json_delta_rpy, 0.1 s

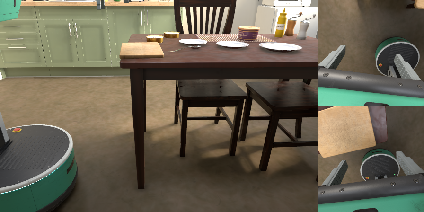R 622 23 991, 0 0 -100, 0 -100 0, 110. L 436 438 941, 0 0 -100, 0 -100 0, 110. Camera 712 -1059 1021, 3 90 -43, 100 -4 0

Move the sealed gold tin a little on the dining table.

{"right": {"position": {"x": -0.1, "y": -0.2, "z": -10.2}}, "left": {"position": {"x": -0.5, "y": 0.3, "z": -10.3}}}
